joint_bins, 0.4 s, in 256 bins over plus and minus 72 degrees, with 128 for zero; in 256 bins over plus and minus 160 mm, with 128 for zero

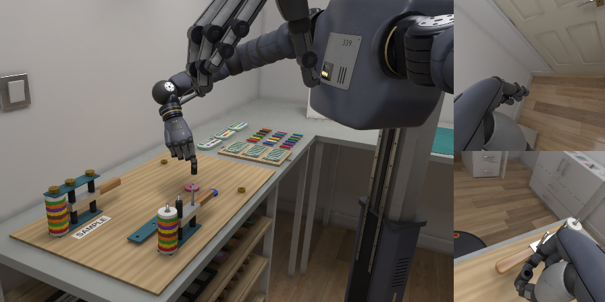R joints 45 61 -65 98 109 -70 -56, 397 -238 1004, -30 3 -95, 9 100 1, 5, tips 15 32 124, 16 59 126, 6 45 63, -10 42 56, -22 42 51. L joints 70 74 -30 107 79 -98 25, 480 414 1362, 0 0 -100, -100 0 0, 96, tips 15 12 123, 21 -106 124, 4 -106 125, -13 -107 122, -28 -104 102. Torso joints 870. Camera 623 767 1423, -29 -89 -35, -96 29 4

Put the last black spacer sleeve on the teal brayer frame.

140 111 123 131 120 129 152 0 128 128 128 128 128 128 128 128 128 128 128 128 128 128 128 128 128 128 128 128 128 128 255 128 128 128 128 128 128 128 128 128 128 128 128 128 128 128 128
